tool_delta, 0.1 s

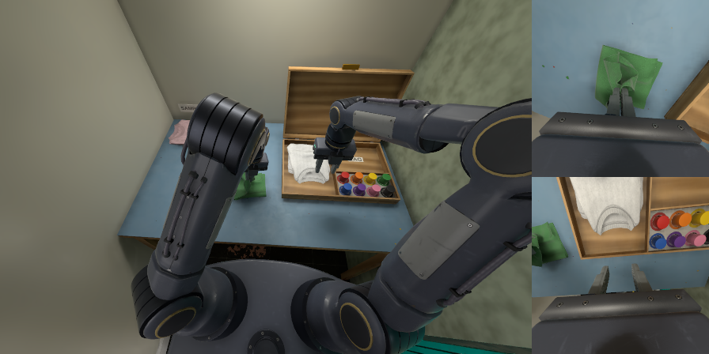R 198 527 399, 0 100 0, 100 0 -6, 41. L -66 638 439, -15 99 -1, 96 15 21, 3. Base. Head 5 55. Camera 708, 0 82 57, 100 0 0

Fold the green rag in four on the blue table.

R500500500 L496519511501500498497 E499500
